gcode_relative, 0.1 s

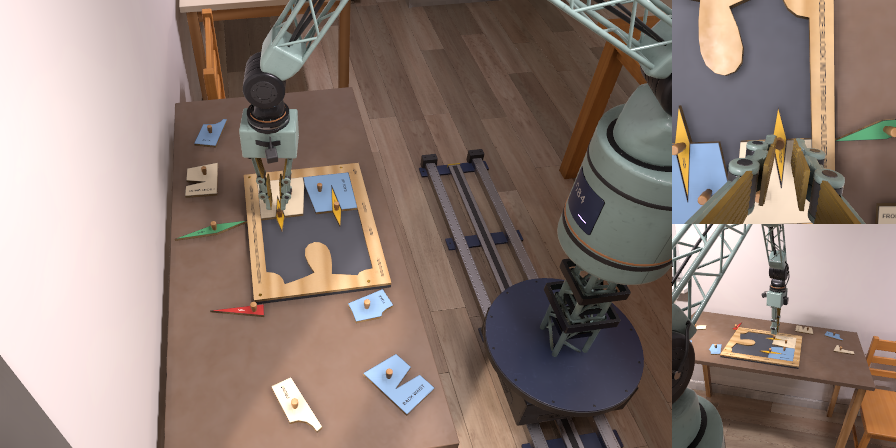R 864 -123 80, 1 -1 -100, 99 -17 1, 21. Camera 879 925 1123, -10 -67 -74, -99 15 0

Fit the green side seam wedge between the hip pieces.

G91 G1 X17.1 Y0.6 Z0.0 A0.0 B0.0 C0.0 S20.3
